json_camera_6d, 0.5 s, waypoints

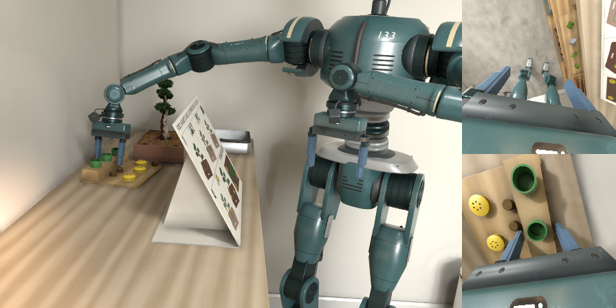R -385 20 1442, -10 99 7, -98 -11 18, 64. L 242 29 1068, -5 96 26, -81 -20 55, 110. Base. Camera 1317, 5 -96 -26
{"right": {"position": [-0.385, 0.020, 1.442], "rotation": [-0.188, 0.054, -0.981, -0.977, -0.113, 0.181], "gripper": 0.064}, "left": {"position": [0.242, 0.029, 1.068], "rotation": [-0.584, 0.185, -0.790, -0.810, -0.197, 0.553], "gripper": 0.110}, "base": [0.000, 0.000, 0.000]}

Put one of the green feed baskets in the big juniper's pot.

{"right": {"position": [-0.384, -0.015, 1.427], "rotation": [-0.210, 0.028, -0.977, -0.971, -0.125, 0.205], "gripper": 0.044}, "left": {"position": [0.242, 0.029, 1.068], "rotation": [-0.584, 0.185, -0.790, -0.810, -0.197, 0.553], "gripper": 0.110}, "base": [0.000, 0.000, 0.000]}
